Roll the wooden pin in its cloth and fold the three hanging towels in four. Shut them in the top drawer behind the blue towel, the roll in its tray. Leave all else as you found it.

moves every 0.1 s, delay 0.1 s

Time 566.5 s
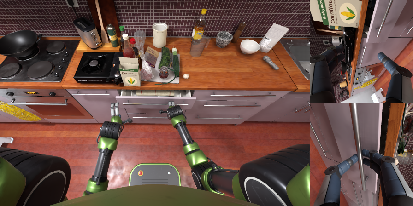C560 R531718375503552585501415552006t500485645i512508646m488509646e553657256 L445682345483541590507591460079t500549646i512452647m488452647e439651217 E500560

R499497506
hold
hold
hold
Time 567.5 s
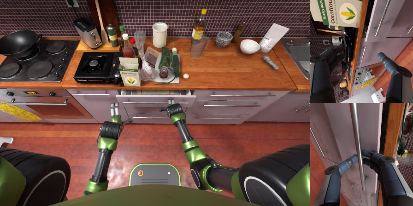C560 R531718378503552585501415552006t500485645i512508646m488509646e552656259 L445682345483541590507591460079t500549646i512452647m488452647e439651217 E500560

R499496508
R499497508
R499497508
R499496508
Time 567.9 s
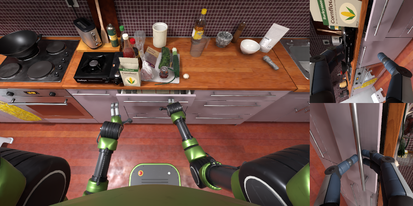C560 R531718381503552585501415552006t500485645i512508646m488509646e552656261 L445682345483541590507591460079t500549646i512452647m488452647e439650217 E500560

R499496507
R499496508
R499497508
R499496508
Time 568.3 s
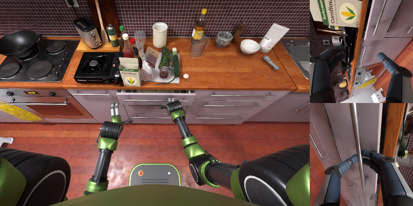C560 R531717383503552585501415552006t500485645i512508646m488509646e552656263 L445682345483541590507591460079t500549646i512452647m488452647e439650217 E500560

R499496508
R499496508
R499496508
R499496508
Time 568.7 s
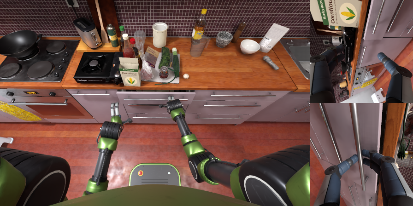C560 R531717385503552585501415552006t500485645i512508646m488509646e551655265 L445682345483541590507591460079t500549646i512452647m488452647e439650217 E500560

R499496508
R499496508
R499496508
R499496508
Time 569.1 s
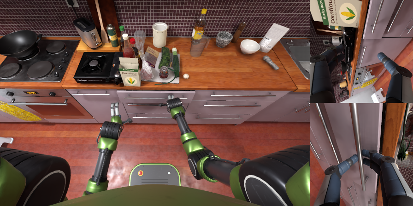C560 R531717388503552585501415552006t500485645i512508646m488509646e550655268 L445682345483541590507591460079t500549646i512452647m488452647e439650217 E500560

R499496508
R499496508
R499496507
R499496507
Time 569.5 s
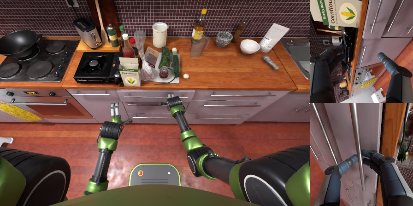C560 R531717390503552585501415552006t500485645i512508646m488508646e550654270 L445682345483541590507591460079t500549646i512452647m488452647e439650216 E500560

R499496506
R499496505
R499496504
R499496503
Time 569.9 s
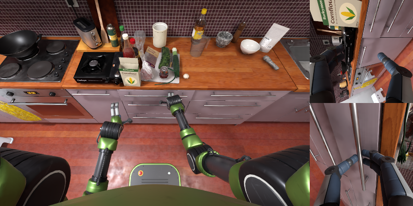C560 R531717393503552585501415552006t500485645i512508646m488508646e549654272 L445682345483541590507591460079t500549646i512452647m488452647e439650216 E500560

R499496502
R499496502
R499497501
R499496501
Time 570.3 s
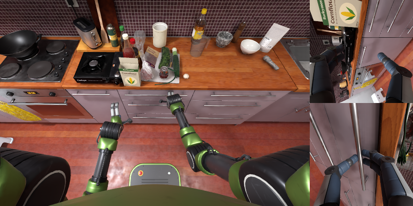C560 R531717394503552585501415552006t500485645i512508646m488508646e549653274 L445682344483541590507591460079t500549646i512452647m488452647e439650216 E500560

R499496502
R499496504
R499496504
R499496505
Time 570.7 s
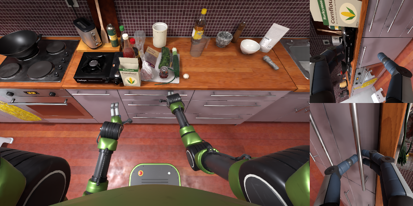C560 R531717395503552585501415552006t500485645i512508646m488508645e549653275 L445682345483541590507591460079t500549646i512452647m488452647e439650216 E500560

R499497506
R500499499500500500500
Rt500524488i500486493m500487494
hold
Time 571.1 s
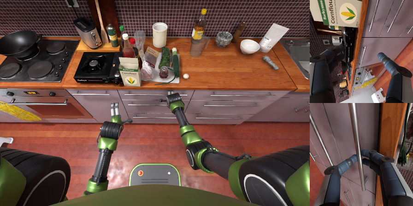C560 R531717396503553585501415553006t500484645i512507645m488507645e549653276 L445682345483540590507591460079t500549646i512452647m488452647e439651217 E500560

hold
hold
hold
R500499499
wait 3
Rt500523489i500486493
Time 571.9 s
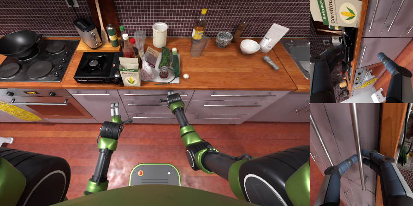C560 R531717396503553585501415553006t500485645i512508646m488508646e549653276 L445682345483541590507591460079t500549646i512452647m488452647e439650217 E500560

Rt500511495i500493497m500493497
Rt500499500i500500501m500500501
Rt500499500i500502500m500502500
Rt500498500i500503500m500503500
Rt500498500i500504500m500504500
Rt500493499i500512500m500512500
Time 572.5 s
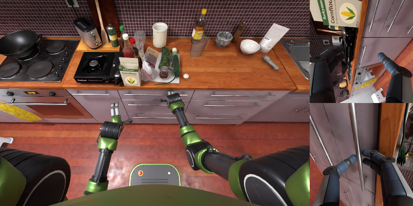C560 R531717396503552585501415552012t500481645i512510646m488510646e549653276 L445682345483540590507591460079t500549646i512452647m488452647e439650217 E500560

Rt500482500i500520501m500520501
Rt500476500i500526501m500526501
Rt500475500i500528500m500528500
Rt500486500i500525500m500524500
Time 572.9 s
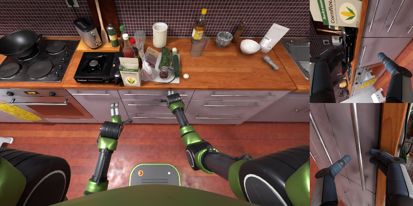C560 R531718395503553585501415553051t500461646i512529647m488529647e549653276 L445682345483541590507591460079t500549646i512452647m488452647e439650217 E500560

Ri500523499m500523499
Ri500523499m500522499
Ri500524498m500523498
Ri500524498m500523498
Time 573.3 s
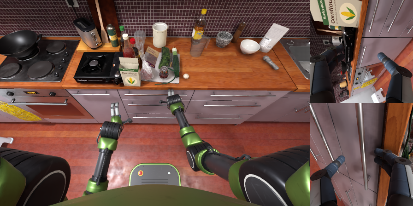C560 R531719394503553584501415553071t500451646i512539646m488539646e549653275 L445682345483540590507591460079t500549646i512452647m488452647e439651217 E500560

Ri500525497m500524498
Ri500525497m500524498
Ri500526497m500525498
Ri500526497m500525497
Ri500527497m500526497
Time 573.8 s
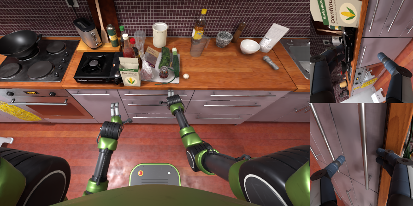C560 R531720393503554584501416554076t500451646i512544646m488544647e549653275 L445682345483541590507591460079t500549646i512452647m488452647e439651217 E500560

Rm500526496
Ri500527496m500527496
Ri500528496
Rm500527496
R499488509i500528495m500527495
R499487508i500528495m500527495
R499485506i500529495m500528495
R499483502
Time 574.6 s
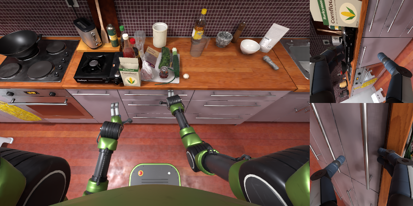C560 R531720393503554584501416554078t500451646i512546647m488546647e549653274 L445682345483541590507591460079t500549646i512452647m488452647e439650217 E500560

R499482499i500529494
R499480495m500527495
R499481492m500525495
R500484487i500517496m500516496
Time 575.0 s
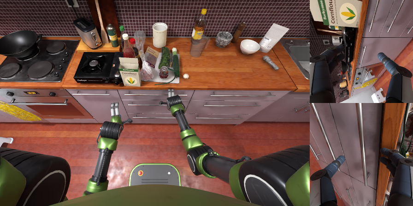C560 R531716391503553585501415553089t500451646i512557645m488557646e550654271 L445682345483540590507591460079t500549646i512452647m488452647e439651217 E500560

R501484480i500504499m500503499
R503484472i500482504m500483504
R505480467i500477505m500478504
R507478464i500481503m500482503
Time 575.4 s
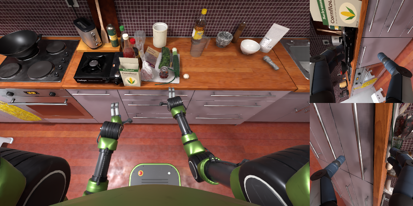C560 R531711385503553585501415553099t500451646i512567643m488566644e552656264 L445682345483541590507591460079t500549646i512452647m488452647e439651216 E500560

R508477462
R509477462
R511477462m500498500
R512477463
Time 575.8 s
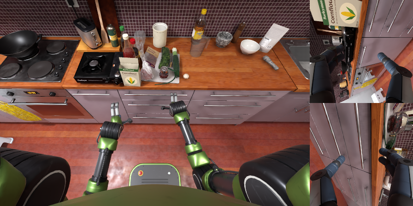C560 R533703373503553585501415553081t500451646i512549646m488549647e555657252 L445682345483540590507591460079t500549646i512452647m488452647e439651217 E500560

R513477463
R513478464
R512479466
R512481470
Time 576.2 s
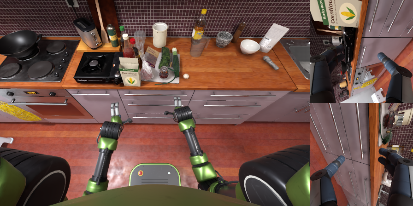C560 R537696361503553585501415553080t500451646i512549646m488548647e558656239 L445682345483540590507591460079t500549646i512452647m488452647e439651217 E500560

R510484475
R509487480
R507491484
R505493490
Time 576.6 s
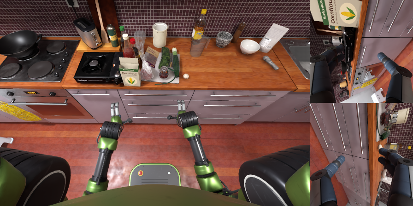C560 R541690351503553585501415553080t500451646i512549646m488548647e560655229 L445682345483540590507591460079t500549646i512452647m488452647e439651217 E500560

R502496494
hold
hold
hold
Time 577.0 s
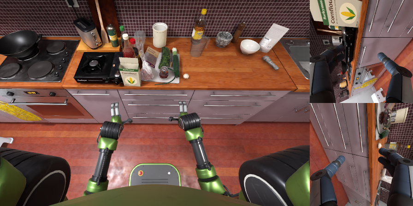C560 R542689349503553585501415553080t500451646i512549646m488548647e560654228 L445682345483540590507591460079t500549646i512452647m488452647e439651217 E500560

hold
hold
R500500500
R500501500
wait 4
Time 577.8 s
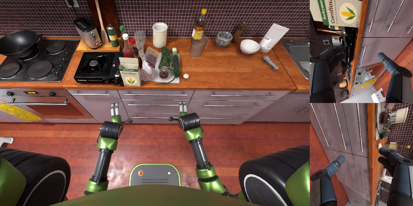C560 R542689349503553585501415553080t500451646i512549646m488548647e560654228 L445682345483540590507591460079t500549646i512452647m488452647e439651217 E500560

hold
hold
hold
hold
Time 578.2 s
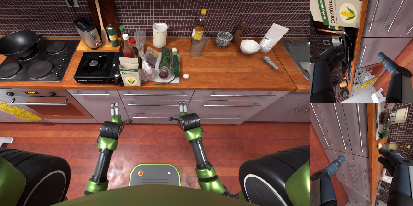C560 R542689349503553585501415553080t500451646i512549646m488548647e560654228 L445682345483540590507591460079t500549646i512452647m488452647e439651217 E500560

hold
hold
hold
hold
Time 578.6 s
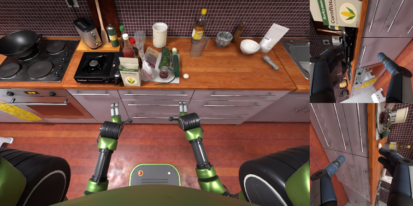C560 R542689349503553585501415553080t500451646i512549646m488548647e560654228 L445682345483540590507591460079t500549646i512452647m488452647e439651217 E500560

done
